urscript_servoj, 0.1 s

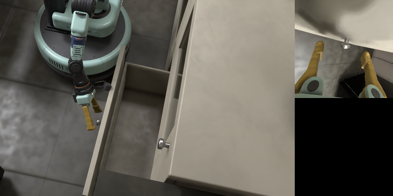R joints 88 47 93 75 23 -162, 162 -442 260, 40 -49 -77, -1 -85 53, 99. Torso joints 83. Camera 307 -927 1549, 2 43 -90, 98 18 11
servoj([1.5356, 0.8227, 1.6287, 1.3127, 0.4079, -2.8207])
rq_move(1)
set_torso([0.083])

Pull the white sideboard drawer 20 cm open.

servoj([1.6125, 0.6784, 1.7499, 1.2334, 0.4629, -2.7987])
